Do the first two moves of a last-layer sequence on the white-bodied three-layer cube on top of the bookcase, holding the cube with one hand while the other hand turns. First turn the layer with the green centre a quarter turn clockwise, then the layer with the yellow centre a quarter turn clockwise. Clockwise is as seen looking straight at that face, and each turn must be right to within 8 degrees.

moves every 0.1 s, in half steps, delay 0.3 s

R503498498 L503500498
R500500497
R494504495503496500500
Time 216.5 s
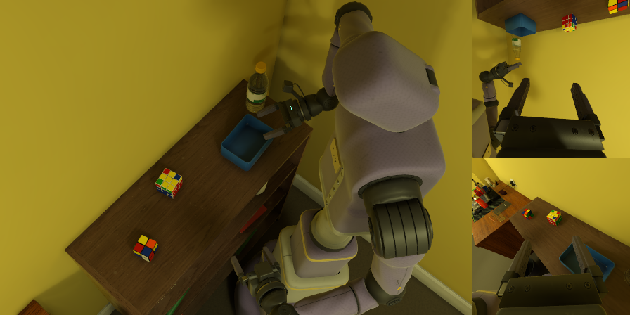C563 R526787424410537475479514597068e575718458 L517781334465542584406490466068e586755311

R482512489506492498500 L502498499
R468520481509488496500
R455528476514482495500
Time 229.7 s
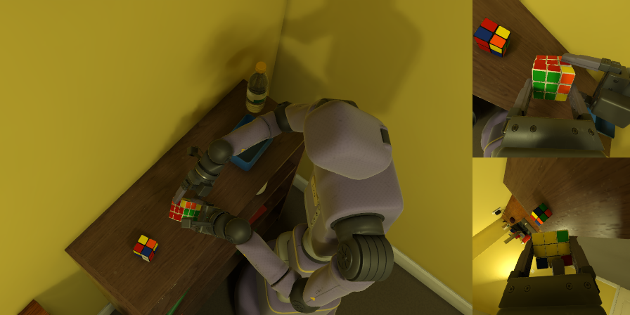C563 R476818380450573453574564522056e546788433 L480817373434559547527459587056e553797313

L500498497467528522500
L500500497468528524500
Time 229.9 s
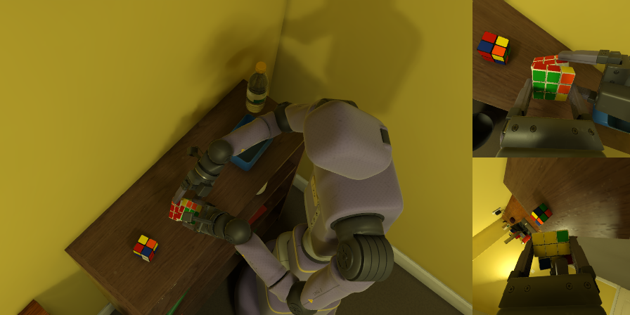C563 R476818380450573453574564522056e546788433 L480817373434559547538472588056e551795311

L500500497470528523500
L502498496470528523500
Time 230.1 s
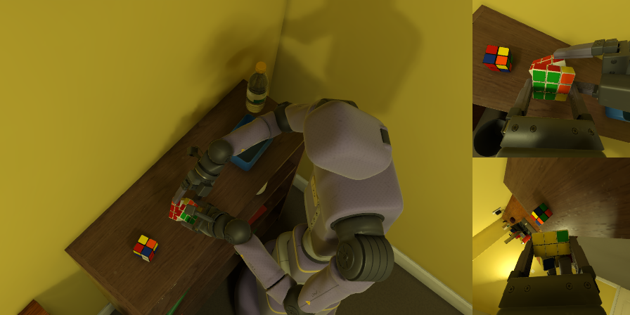C563 R476818380450573453574564522056e546788433 L480817372434559547550487586056e549794309

L499498496468528524500
L500498497467528522500
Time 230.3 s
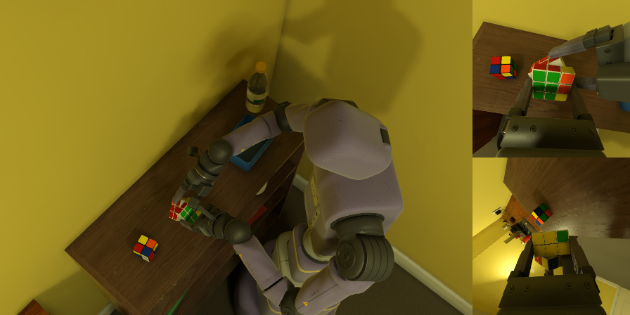C563 R476818380450573453574564522056e546788433 L480817372434559547560502580056e547793307

L500498497468528521500
L500498497470528523500
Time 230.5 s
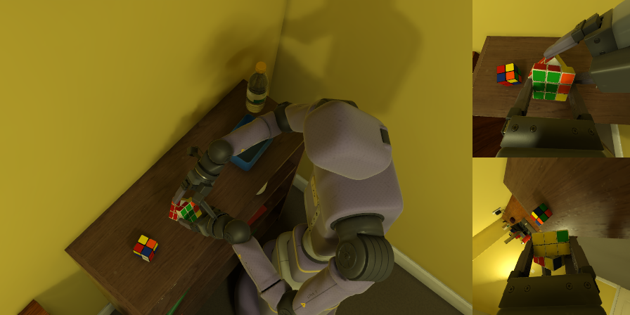C563 R476818380450573453574564522056e546788433 L479817372434558547567517572056e545791305

L500498497468528524500
L500498497470526523500
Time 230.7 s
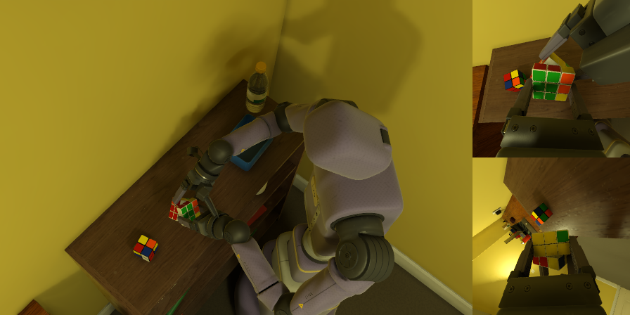C563 R476818380450573453574564522056e546788433 L479817372434558547571528564056e543789303

L500498497473524520500
L500498497479518516500
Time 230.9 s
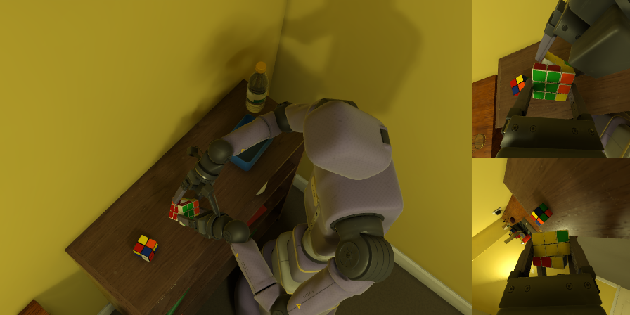C563 R476818380450573453574564522056e546788433 L479817372434559548575545548056e541787302

L500498497487512510500
hold
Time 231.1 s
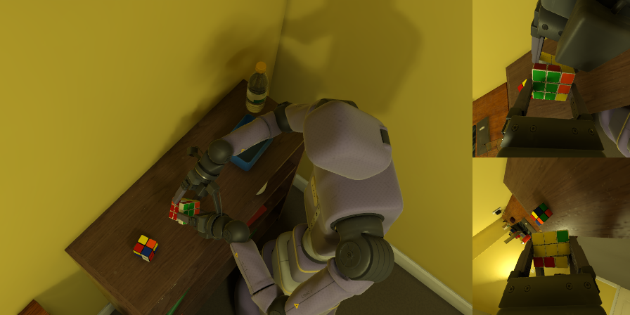C563 R476818380450573453574564522056e546788433 L479816372434558548575557534056e539785301

L502498499498500501500
hold
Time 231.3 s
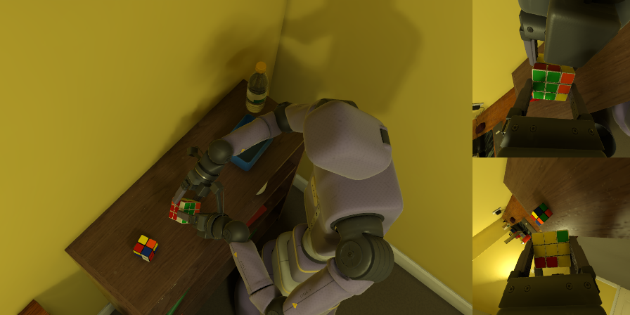C563 R476818380450573453574564522056e546788433 L479816372434558548574563525056e537784300

hold
R504498499498504494500
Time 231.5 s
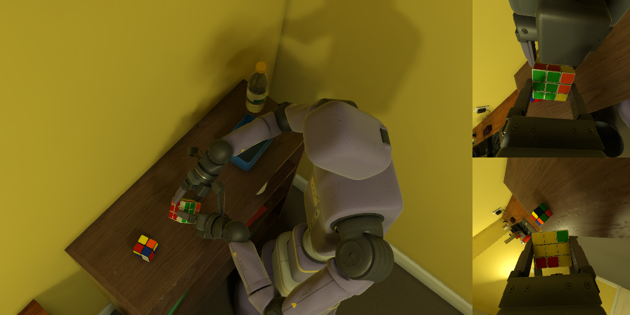C563 R476818379450573453574564521056e546788433 L479816372435558548573566520056e537783300

R504498499498508487500
R507498500496514475500
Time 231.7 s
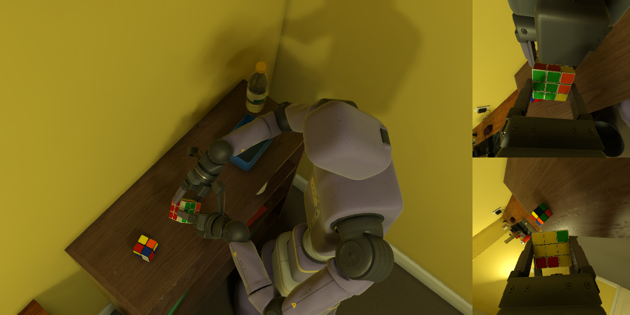C563 R476818380450573453574564521056e546788433 L479816372434559548573566519056e537783300

R507500500494518465500
R507500500491522462500
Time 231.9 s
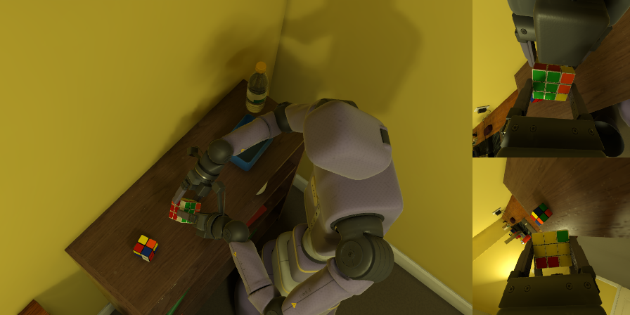C563 R476818380451573453575563520056e546788433 L479816372434559548573566519056e537783300

R507500500493524460500
R509500498492524459500
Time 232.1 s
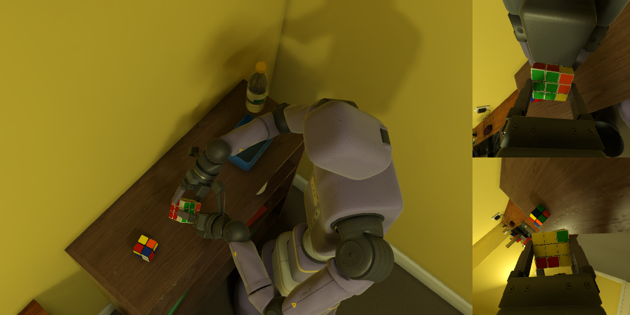C563 R476818380454576454579559517056e544788431 L479816372434558548573566520056e537783300

R509500498492522459500
R509498498492522459500
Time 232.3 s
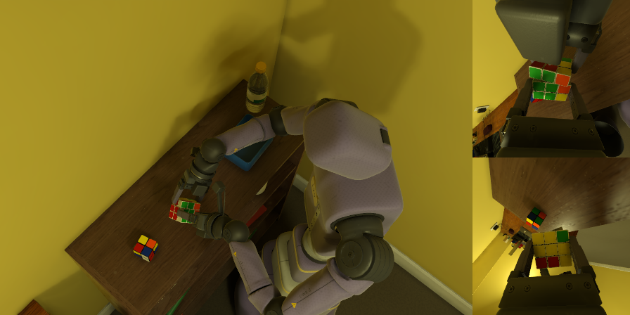C563 R476818380463581455590544506056e542788429 L479816372434559548573566520056e537783300

R509498498492524459500
R509498498492524459500
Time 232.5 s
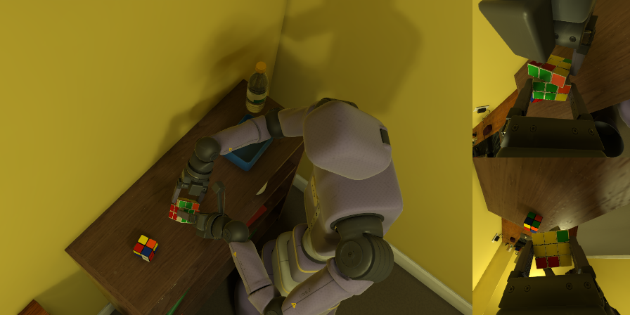C563 R477818380472585455596529497056e539788427 L479816372435559548573565520056e537783300

R509498498492524459500
R509498498493522458500
